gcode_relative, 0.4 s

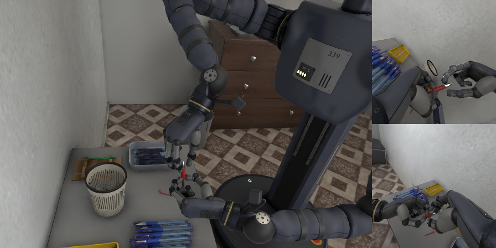R 513 -47 799, 3 20 -98, 100 4 4, 17, tips 15 31 124, 24 63 125, 7 63 125, -10 40 66, -21 39 60. L 518 -48 756, -12 -99 7, -99 13 8, 0, tips 18 -35 106, 19 -55 108, 6 -44 64, -10 -42 58, -21 -41 52. Camera 827 316 1263, -52 -63 -58, -81 58 10

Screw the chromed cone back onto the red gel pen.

T1 G91 G1 X0.3 Y-0.6 Z0.3 A-4.5 B-7.6 C45.2 S17.5
T2 G91 G1 X0.0 Y0.0 Z0.0 A0.0 B0.0 C0.0 S0.4
